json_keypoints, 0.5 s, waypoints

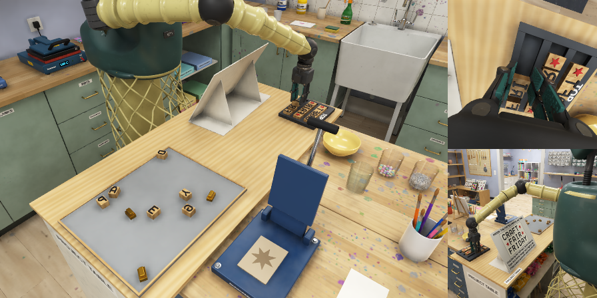R 721 300 56, 0 -1 -100, 100 1 0, 33. Base. Camera 1296 -906 770, -51 60 -62, 76 65 0
{"arm": {"points": [721.1, 300.3, 175.9, 694.7, 299.4, 55.9, 747.4, 299.8, 55.8]}, "base": [0.0, 0.0, 0.000]}

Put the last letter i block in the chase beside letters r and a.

{"arm": {"points": [721.0, 298.7, 173.2, 699.1, 297.9, 53.2, 743.3, 298.2, 53.2]}}
